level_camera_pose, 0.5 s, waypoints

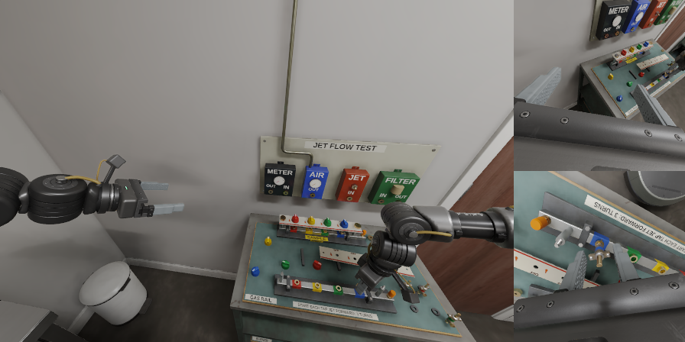R 349 615 261, 0 100 0, -86 0 -51, 41. L -245 326 367, 65 49 58, 67 -1 -74, 110. Base. Camera 713, 0 55 84, 100 0 0
R587654315500600500414500449041 L439582342565549558567499426110 B500500500

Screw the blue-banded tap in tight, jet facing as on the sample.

R587654315500600500418500442019
